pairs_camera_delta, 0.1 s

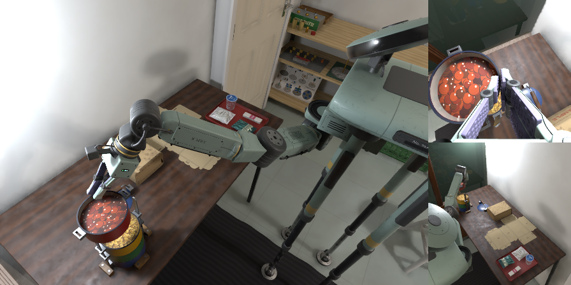R -297 126 706, -58 74 35, -48 -66 58, 3. Base. Camera 925, 8 -69 -72

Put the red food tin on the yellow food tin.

position x=+1 y=-2 z=+1 rotation rx=-0.3 ry=+0.0 rz=-0.1 grip=-3 | base forward=+0 left=+0 turn_left=+0.0
